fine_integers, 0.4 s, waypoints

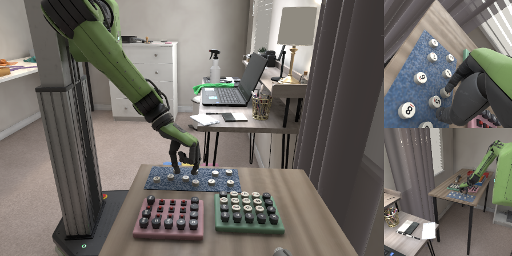R 368 -472 39, -1 -27 -96, 96 -27 6, 17, tips 15 24 124, 15 69 126, 6 43 74, -10 40 66. Base. Camera 336 -1141 434, 7 93 -37, 100 -7 1
36784,-47165,3894,23337,17572,-2533,1693,1468,2445,12438,1544,6934,12554,649,4341,7444,-1011,4015,6650,0,0,0

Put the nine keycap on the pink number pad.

39729,-43434,4077,21510,21524,-1493,1666,1480,2432,12438,1536,6936,12555,641,4283,7406,-989,4018,6687,3,0,2
